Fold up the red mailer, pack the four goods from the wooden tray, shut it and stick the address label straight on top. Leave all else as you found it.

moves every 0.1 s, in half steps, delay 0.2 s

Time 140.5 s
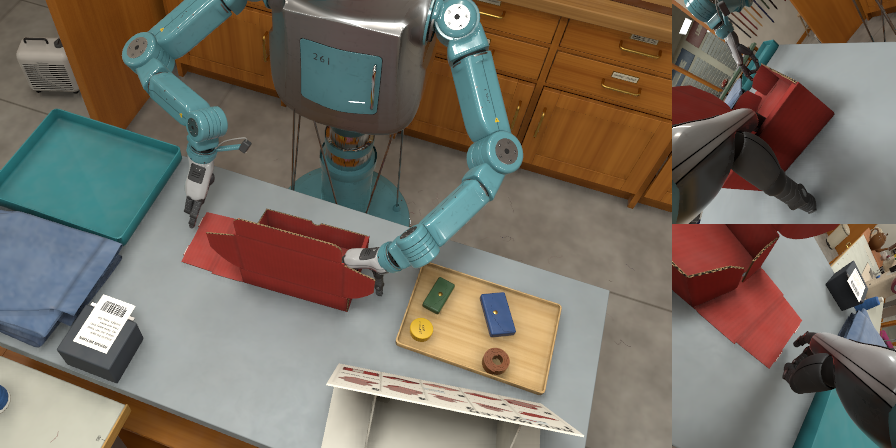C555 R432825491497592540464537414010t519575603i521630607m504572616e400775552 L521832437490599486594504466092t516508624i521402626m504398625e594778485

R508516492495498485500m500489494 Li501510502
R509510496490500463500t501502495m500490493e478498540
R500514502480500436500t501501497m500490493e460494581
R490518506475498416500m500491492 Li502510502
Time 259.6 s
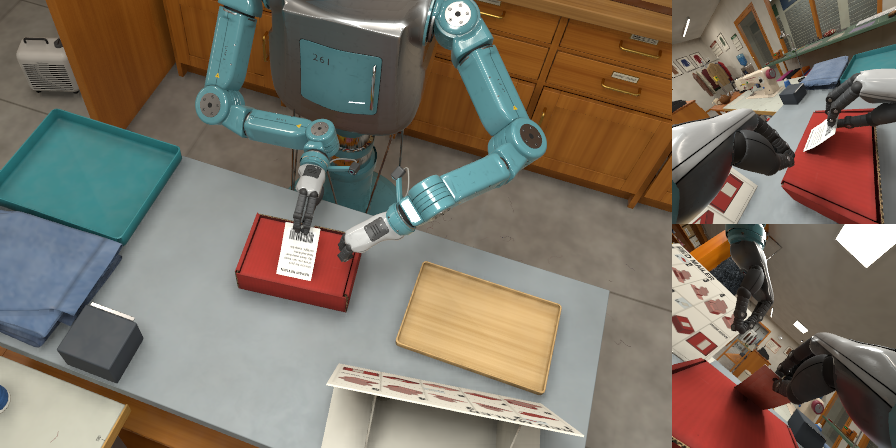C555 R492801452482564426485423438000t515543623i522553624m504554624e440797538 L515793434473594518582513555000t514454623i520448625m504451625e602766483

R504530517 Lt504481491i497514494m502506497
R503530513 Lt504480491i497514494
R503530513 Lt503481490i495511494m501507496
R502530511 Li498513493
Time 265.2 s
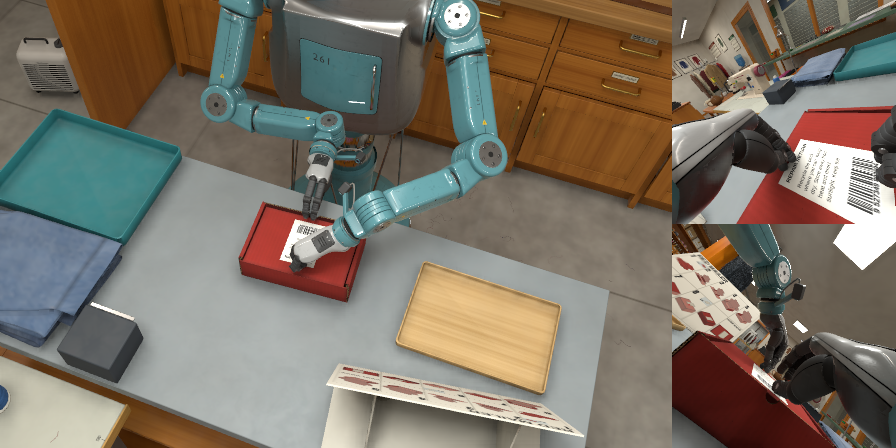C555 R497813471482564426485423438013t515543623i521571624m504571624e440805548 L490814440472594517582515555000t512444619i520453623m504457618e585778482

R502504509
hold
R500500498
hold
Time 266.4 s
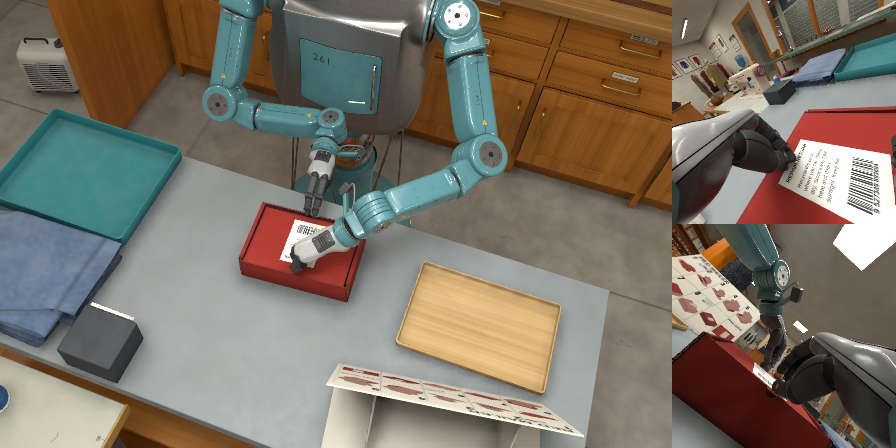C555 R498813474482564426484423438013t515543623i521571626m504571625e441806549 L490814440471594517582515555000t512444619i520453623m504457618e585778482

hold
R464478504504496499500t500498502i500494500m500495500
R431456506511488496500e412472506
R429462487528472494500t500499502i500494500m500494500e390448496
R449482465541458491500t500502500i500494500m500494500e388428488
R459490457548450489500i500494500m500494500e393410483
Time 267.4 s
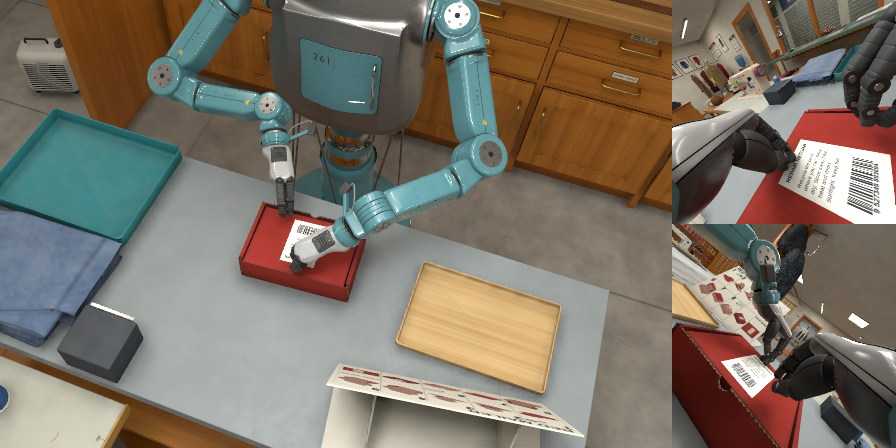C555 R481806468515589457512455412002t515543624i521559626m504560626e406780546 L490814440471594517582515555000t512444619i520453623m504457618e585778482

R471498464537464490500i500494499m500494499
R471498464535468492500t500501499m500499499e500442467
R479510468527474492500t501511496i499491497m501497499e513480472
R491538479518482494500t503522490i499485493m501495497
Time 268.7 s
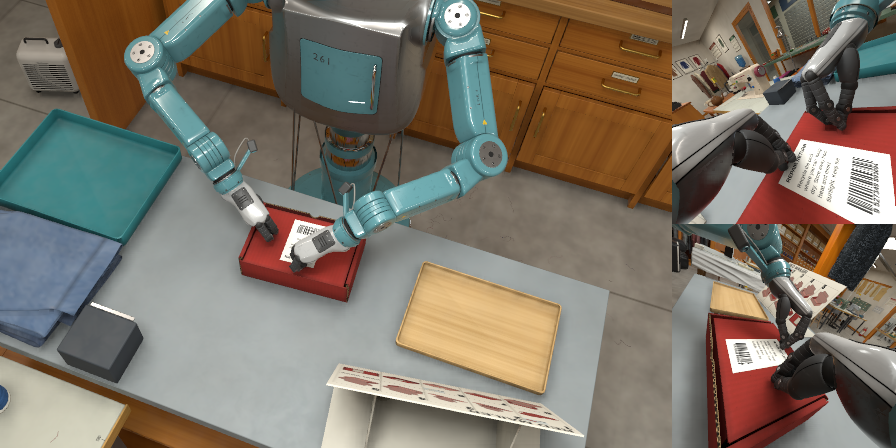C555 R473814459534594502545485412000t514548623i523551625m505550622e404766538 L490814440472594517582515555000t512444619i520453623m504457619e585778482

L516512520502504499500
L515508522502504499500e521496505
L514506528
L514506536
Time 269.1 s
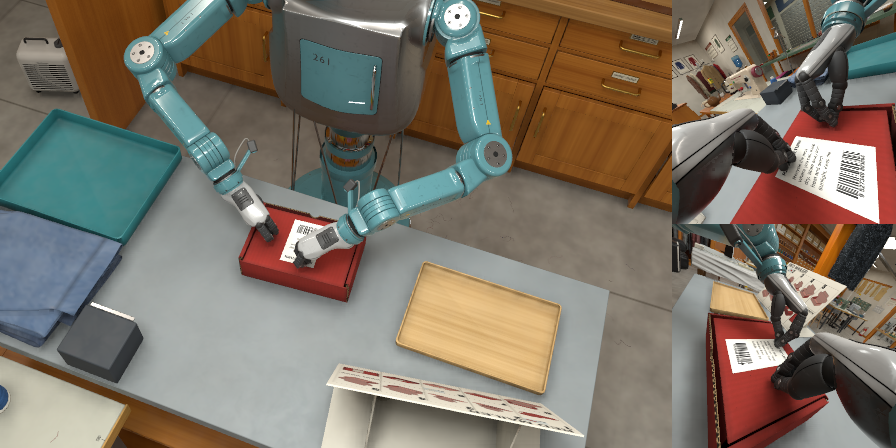C555 R474814459534594502545486412000t514547623i523551625m505550622e404766538 L493814443473595518584514553000t512444619i520453623m504457619e589777483

L512506544502502500500
L511506548
L513506548
L513506548
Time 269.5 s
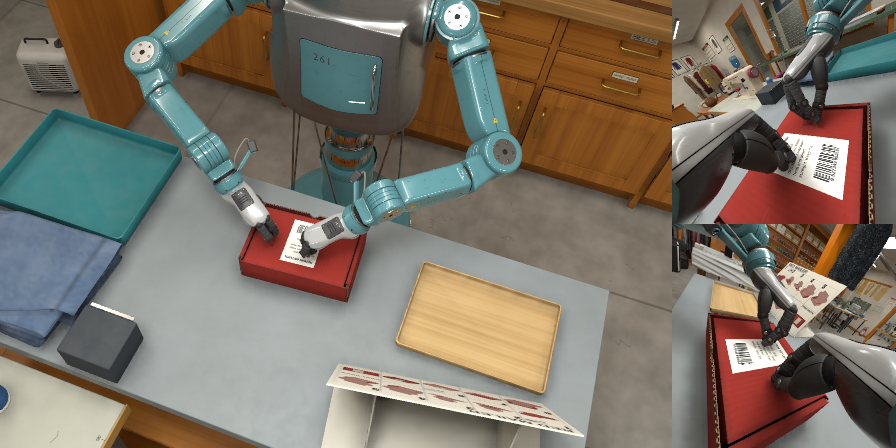C555 R474814459534594502545486412000t514547623i523551625m505550622e404766538 L496814451473594519584514552000t512444619i520453623m504457619e595778486

L513506548
L511506548
L505506547
L485506536
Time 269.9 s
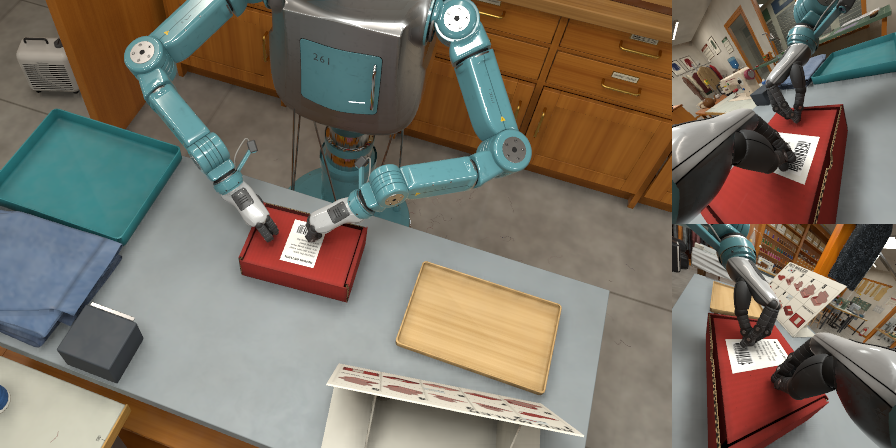C555 R474814459534594502545486412000t514547623i523551625m505550622e404766538 L499814461473594519584514552000t512444619i520453623m504458619e601780489

L466506521
L460504503
L464504485
L473504467
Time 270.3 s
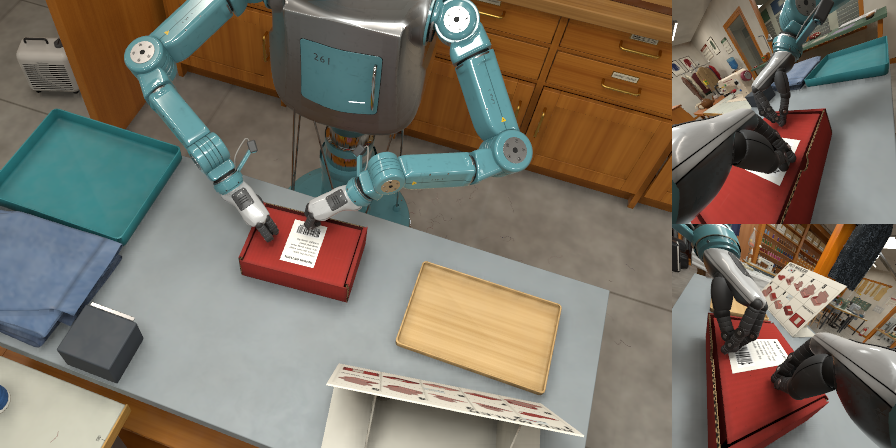C555 R474814459534594502545486412000t514548623i523551625m505550622e405766538 L495815468473594519584514552000t512444619i520453623m504458619e597782489

L482504457
R498516501 L487504452
L490504448
L490504448
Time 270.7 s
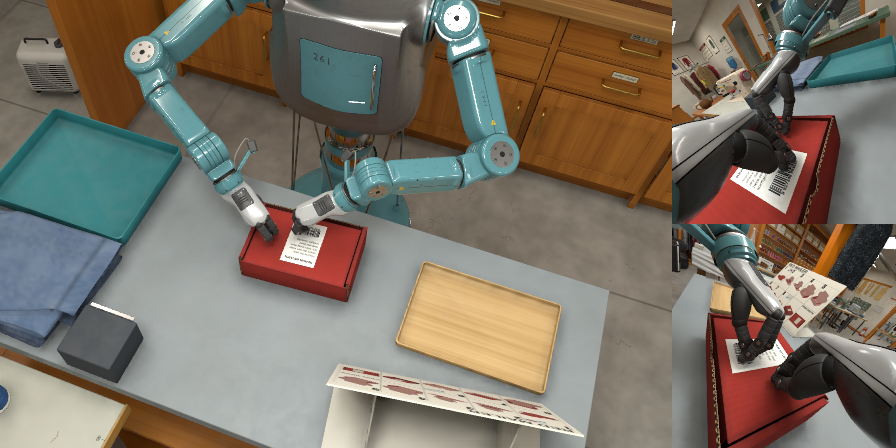C555 R474814459534594502545486412000t514548623i523551625m505550622e405766538 L490814461473594520585513552000t512444619i520453623m504458619e591781486

L489504450
L500504455
L513504462
L529504472
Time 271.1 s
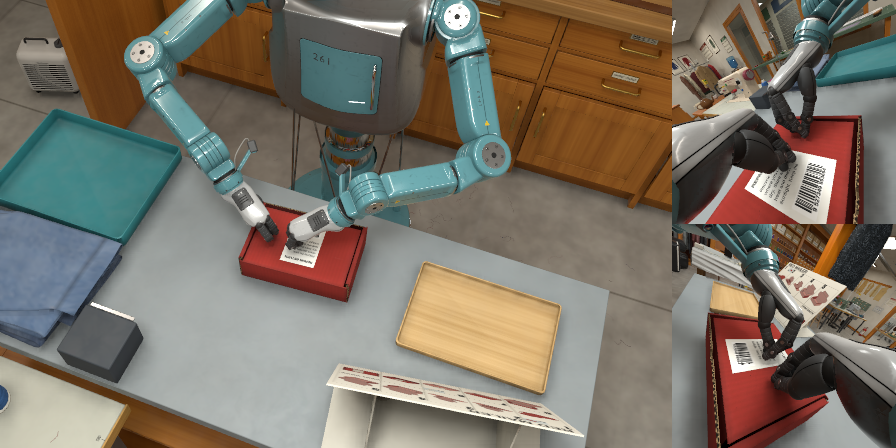C555 R474814459534594502545485412000t514548623i523551625m505550622e405766538 L487814452473594520585513552000t512444619i520453623m504458619e586779484

L540506481
L544506488e536492504
L546506488
L546506488
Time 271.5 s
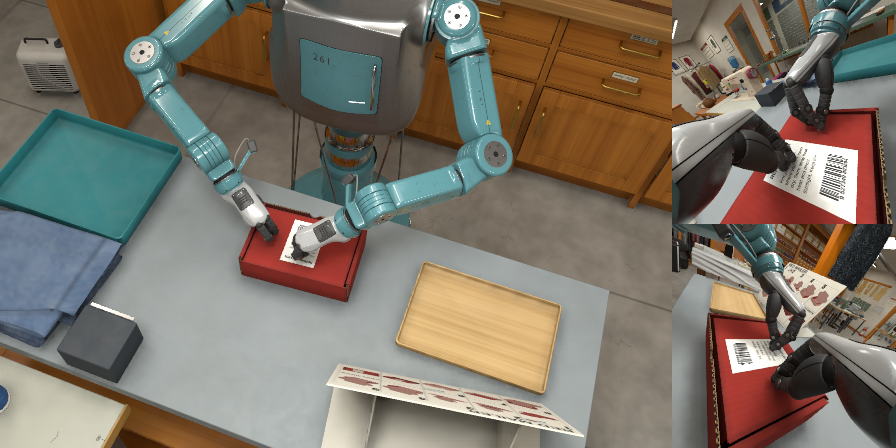C555 R474814459534594502545485412000t514548623i523551625m505550622e404766538 L493814446473594519584514552000t512444619i520453623m504458619e591778484

L545504490
L546504488
L544504490
L526504494
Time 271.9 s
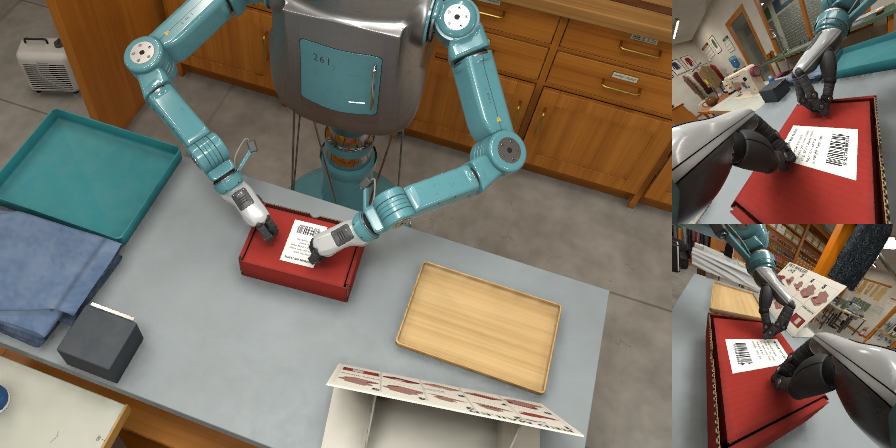C555 R474814459534594502545485412000t514548623i523551625m505550622e404766538 L503814444473594519584514552000t512444619i520453623m504458620e597777485

L511504496
hold
hold
L487508495
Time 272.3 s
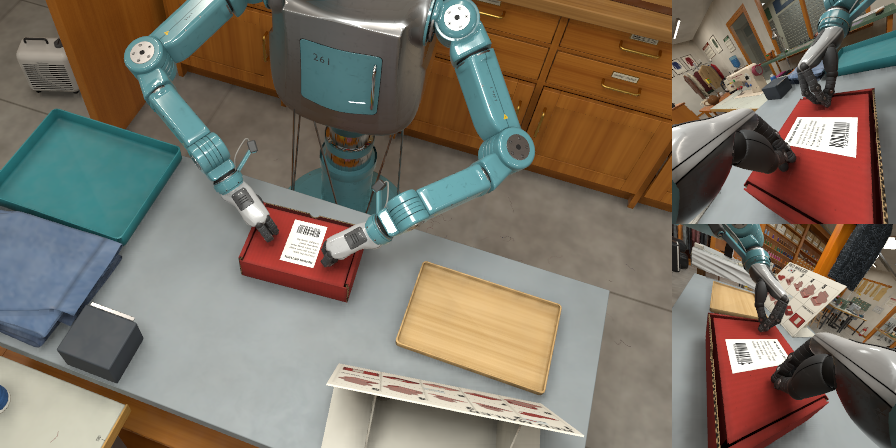C555 R474814459534594502545485412000t514548623i523551625m505550622e404766538 L507814443473594519584514552000t512444619i520453623m504458620e600776486

R496518501 L473512492
R498520501 L465514492
L462516495
R498520501 L454516501
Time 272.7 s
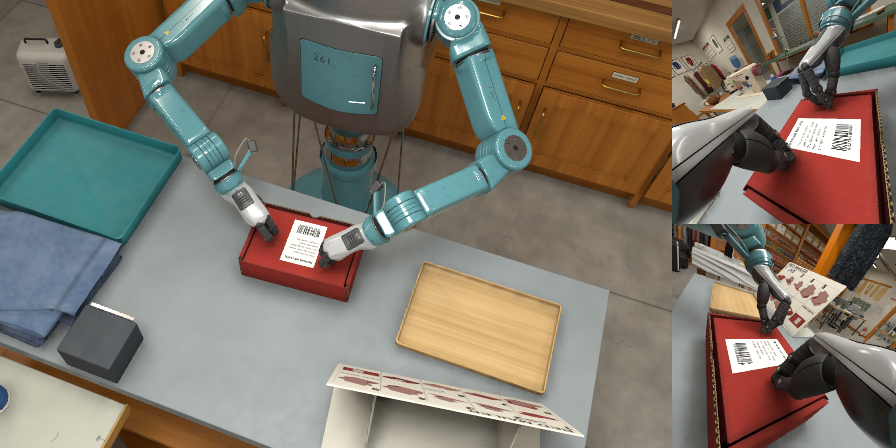C555 R474814459534594501545485412000t514548623i523551625m505550622e405766538 L504814442473594519584514552000t512444619i520453623m505458619e595777485

L451516509
L447518514
L451518517
L462518528
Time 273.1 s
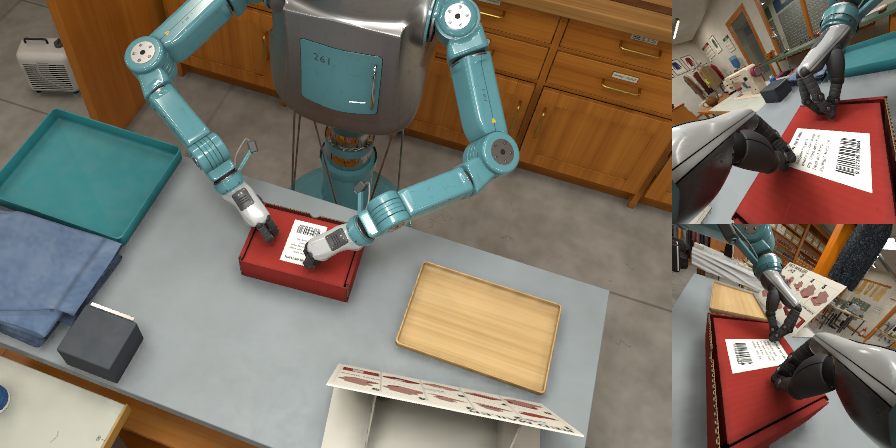C555 R474814459534594501545485412000t515547623i523551625m505550622e405766538 L494814443473594519584514552000t512444619i520453623m505458619e588777483

L480518540
L494520550
L506520553
L512520552e532508514
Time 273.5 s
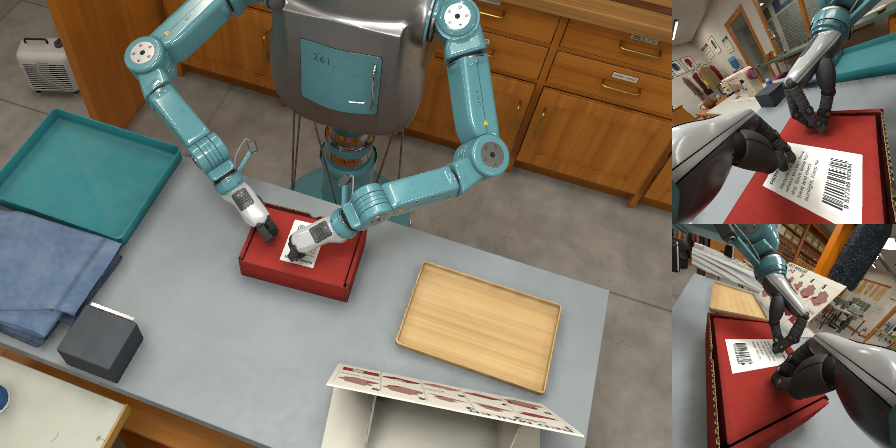C555 R474814459534594501545485412000t515547623i523551625m505550622e405766538 L489814449473594518584514552000t512444619i520453623m505458619e587779484

L514520553
L514520553
L517520551
L528520538
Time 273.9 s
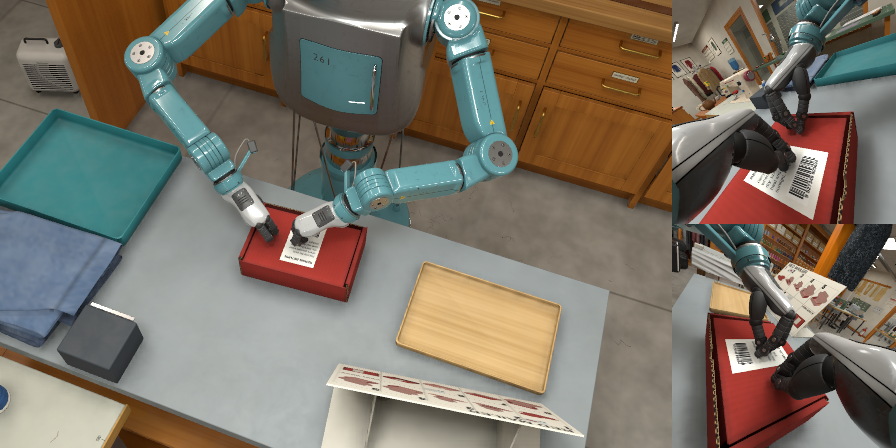C555 R474814459534594501545485412000t515547623i523551625m505550622e405766538 L491815459472594518584515552000t512444619i520453623m505458619e593780486

L540520522
L549520503
L553518492
L555518486
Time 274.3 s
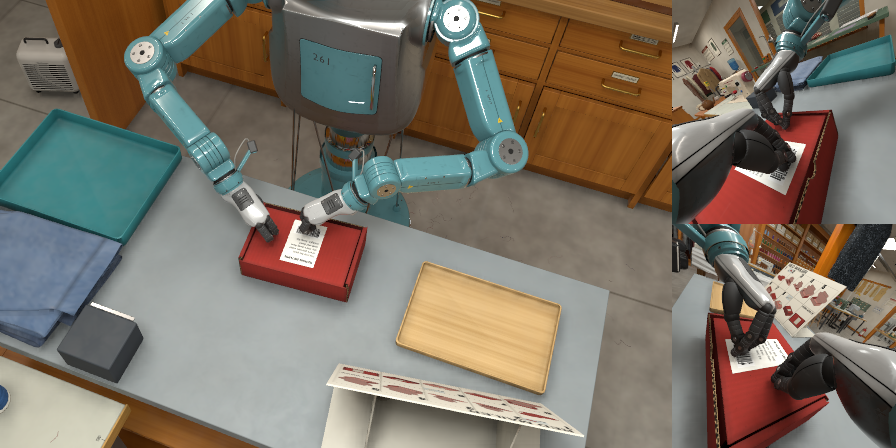C555 R474814459534594501545485412000t515548623i523551625m505550622e405766538 L497815465472594518584515552000t512444619i520453623m505458619e601780489

L555518486
L555518486
L552518488
L535518490
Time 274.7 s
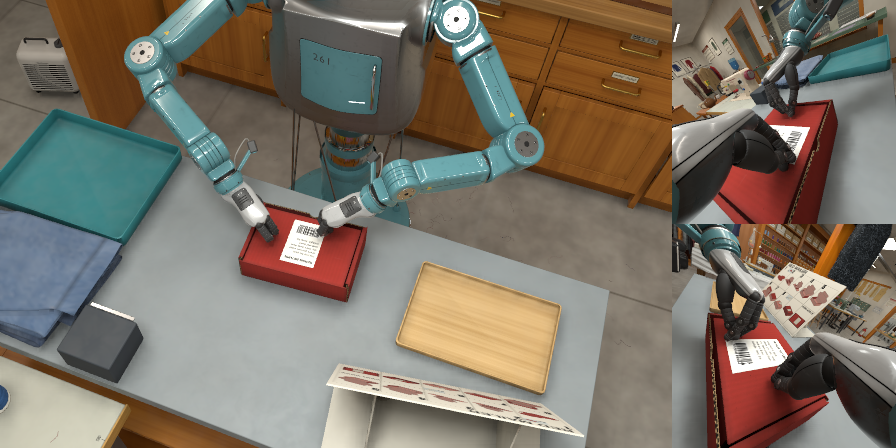C555 R474814459534594501545485412000t515548623i523551625m505550622e405766538 L507815462472594519584515552000t512444619i520453623m505458619e609777492

hold
hold
hold
R493484503t503516492i497488494m500501501 L511484496t505492497i500506497m499495504
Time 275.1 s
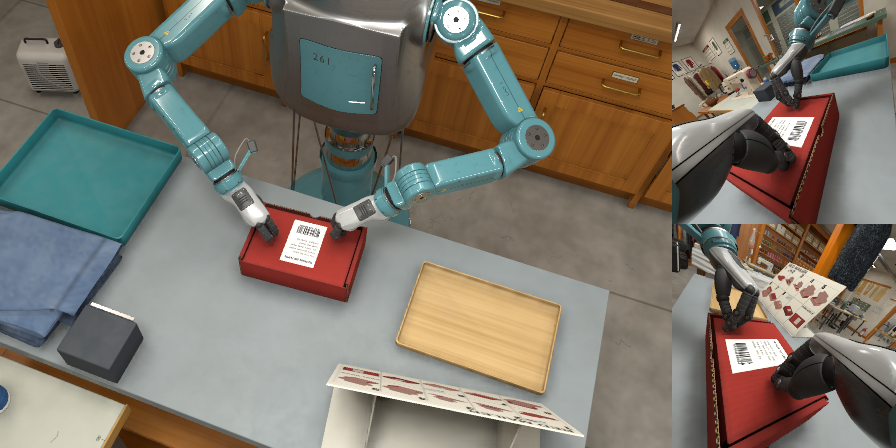C555 R474814459534594501545485412000t514548623i523551625m505550622e405766538 L512815461472594519584515552000t512444619i520453623m505458619e612776493

R486450507t501487503i499511502m499519506 L520450494t502522507i501480505m498473510
R467422525t499457504i501542502m499547504 L541422493t500548508i501451504m497447509
R445418551t498441500i501552499m499551501 L572420492t499562506i501445501m498441507
R429424565t501453498i500542496e440454570 L591422489t500563506i502451500m499440506
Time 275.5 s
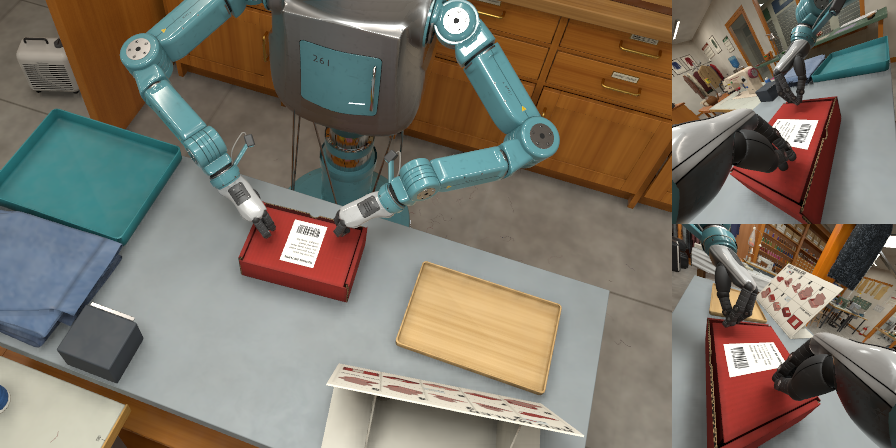C555 R470805461533594502545486412015t514536625i522564628m504569628e401762540 L516806460473594519584513552000t514443619i521446625m504454619e616771492

R424428570t502473495i499521495m500517496e442454581 L600424487t502543496i499475494m502470497
R421430574e449458586 L602424485t502520496i499491497m502489497
R426434571m500503499 L595430488
R452458544 L560456492
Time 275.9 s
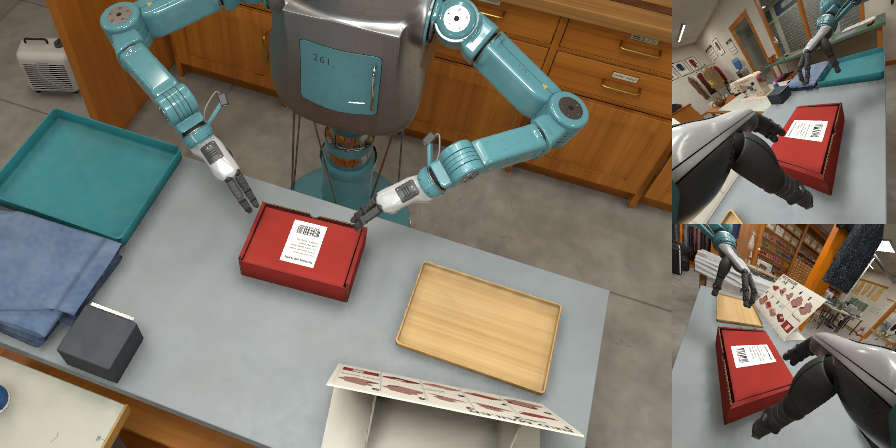C555 R453787478533594502544486412096t515488623i522606624m504607625e389752557 L539787456473594519584514552096t515512623i521394624m504394625e629759500

Rt500499500 L522486495m500499500
R498500500 L503500497
hold
L500500502
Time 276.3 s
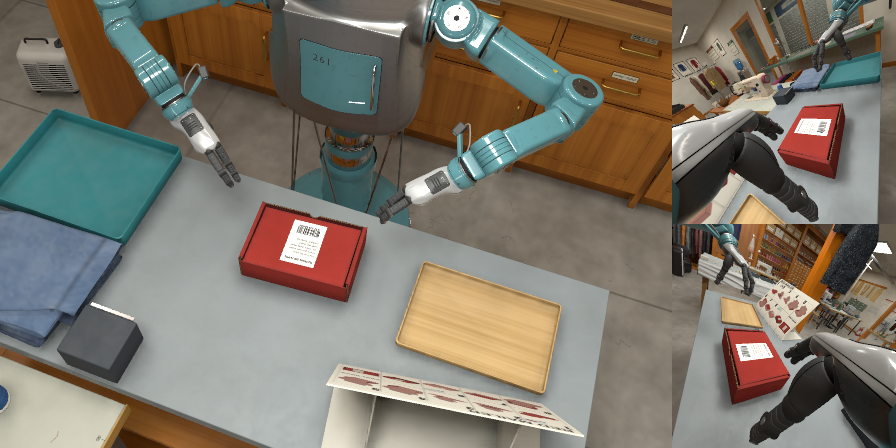C555 R449784482533594502545486412096t515486622i522607624m504607625e386750564 L545784455473594519584514552096t515514622i521393624m504393625e633755503

hold
R500502500
R500502502
hold
R500500502
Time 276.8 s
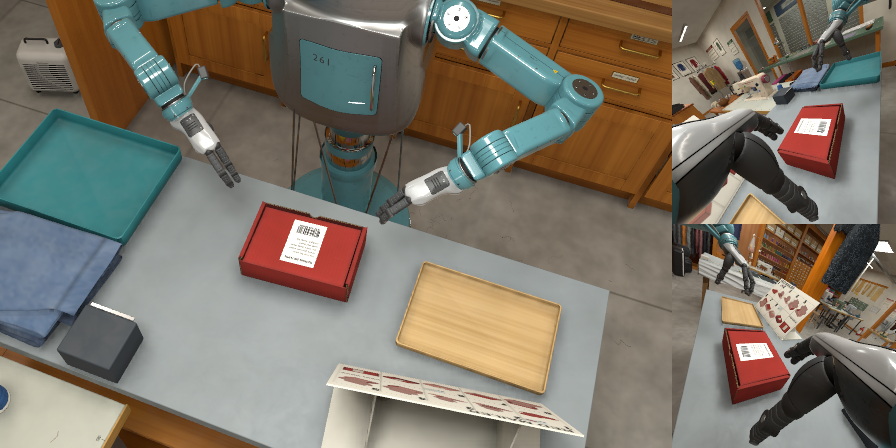C555 R449784482533594503545487412096t515487623i522607624m504607625e386750564 L545784456473594519584513552096t515513622i521393624m504392625e633755503

hold
hold
hold
hold
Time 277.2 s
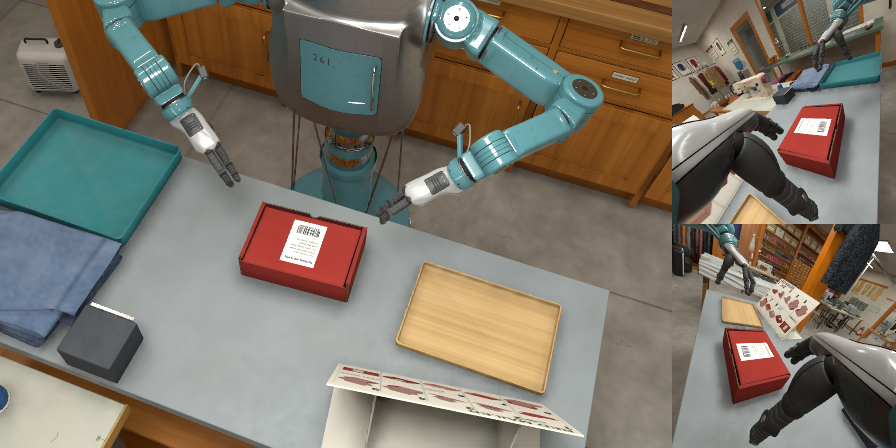C555 R449784482533594503545487412096t515487623i522607624m504607625e386750565 L545784456473594519584513552096t515514622i521393624m504392625e633755503

hold
hold
hold
hold
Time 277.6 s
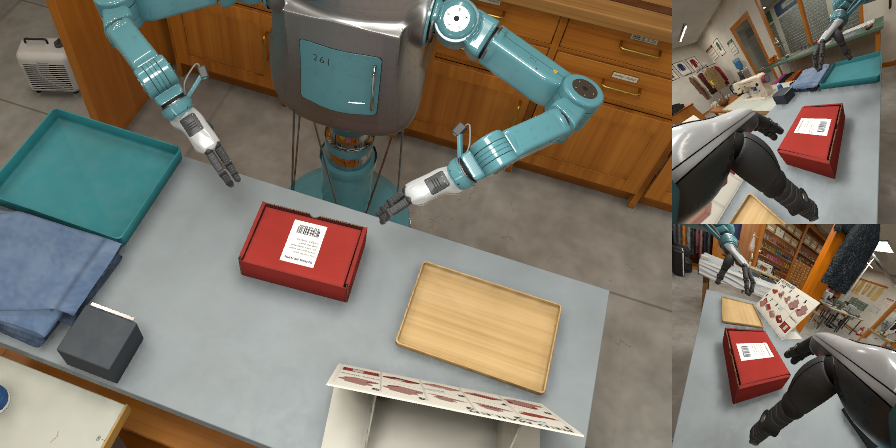C555 R449784483533594503545487412096t515487623i522607624m504607625e386750565 L545784456473594519584513552096t515514622i521393624m504392625e633755503

hold
hold
hold
hold
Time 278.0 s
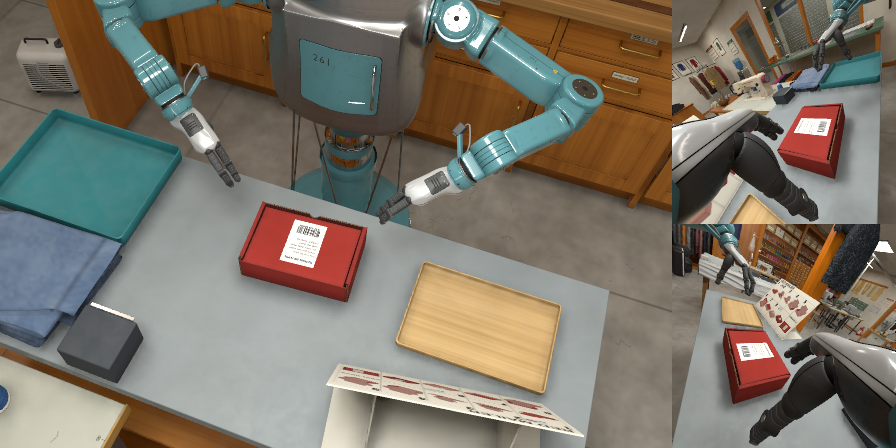C555 R449784483533594503545487412096t515487623i522607624m504607625e386750565 L545784456473594519584513552096t515514622i521393624m504392625e633755503

done
